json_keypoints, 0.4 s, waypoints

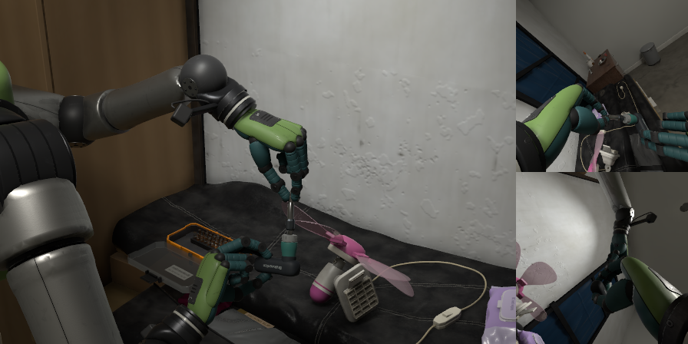R 432 -189 954, 96 -28 -4, 14 36 92, 19, tips 17 29 124, 23 63 126, 6 62 125, -10 41 57, -20 38 53. L 482 -198 1064, 13 -26 -96, -31 91 -29, 0, tips 15 -38 124, 16 -55 125, 6 -45 63, -10 -43 56, -22 -42 51. Camera -257 -984 1590, 59 69 -41, 75 -66 -1
{"right": {"points": [316.5, -155.8, 958.5, 429.0, -195.9, 936.0, 434.4, -182.0, 971.7], "thumb": [17.3, 28.6, 124.0], "index": [23.5, 62.9, 125.7], "middle": [5.8, 61.7, 125.3], "ring": [-10.1, 41.3, 57.3], "little": [-20.3, 38.3, 53.3]}, "left": {"points": [466.4, -167.1, 1179.2, 478.5, -189.4, 1061.5, 484.7, -207.5, 1067.3], "thumb": [14.8, -38.4, 124.2], "index": [16.4, -54.6, 125.4], "middle": [6.4, -45.2, 62.5], "ring": [-10.1, -43.2, 55.7], "little": [-21.6, -41.5, 50.9]}}

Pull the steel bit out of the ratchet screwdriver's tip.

{"right": {"points": [316.4, -155.8, 958.7, 430.0, -193.1, 943.3, 433.3, -184.7, 964.9], "thumb": [18.5, 54.6, 114.4], "index": [21.6, 49.3, 121.2], "middle": [5.4, 49.9, 119.9], "ring": [-10.4, 41.6, 56.5], "little": [-19.4, 38.3, 53.8]}, "left": {"points": [466.6, -167.0, 1179.3, 478.5, -189.4, 1061.5, 484.7, -207.5, 1067.3], "thumb": [14.8, -35.8, 124.3], "index": [16.3, -57.3, 125.7], "middle": [6.4, -44.9, 63.1], "ring": [-10.2, -43.5, 55.5], "little": [-21.1, -41.5, 50.9]}}
